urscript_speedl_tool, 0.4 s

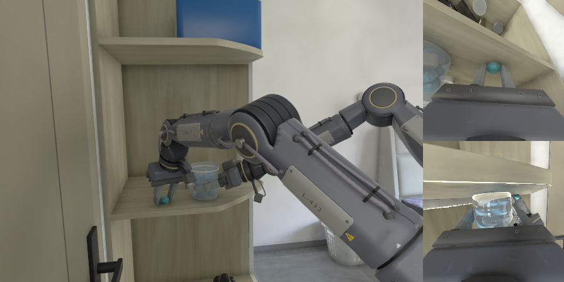R -29 252 877, -92 34 19, -20 0 -98, 82. L -143 272 823, -26 88 39, -84 -1 -55, 32. Camera 289, 0 13 99, 100 2 0

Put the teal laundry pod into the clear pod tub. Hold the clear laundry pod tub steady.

speedl(in_tool([-0.001, 0.001, 0.000, 0.00, 0.00, 0.00]), a=5) # right
rq_move(78) # right
speedl(in_tool([-0.002, -0.002, -0.003, 0.00, 0.00, 0.00]), a=5) # left
rq_move(190) # left
